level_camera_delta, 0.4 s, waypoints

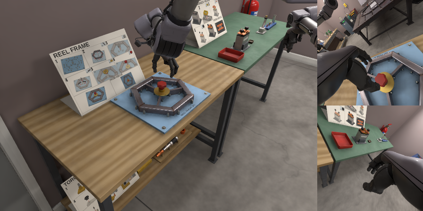R 675 499 1131, 0 100 0, 18 0 98, 36, tips 15 21 124, 23 73 125, 5 73 126, -11 40 66, -27 38 59. L 27 537 936, -1 100 1, -91 -1 41, 70, tips 15 -4 125, 24 -90 126, 5 -89 125, -11 -40 66, -27 -38 59. Base. Camera 1546, 0 62 79, 100 -1 0

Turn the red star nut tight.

R500500499500500500501t500500500i499500500m500500500r500500500l500500500 L537478456499473499499t500500500i500500500m500500500r500500500l500500499 B500500500
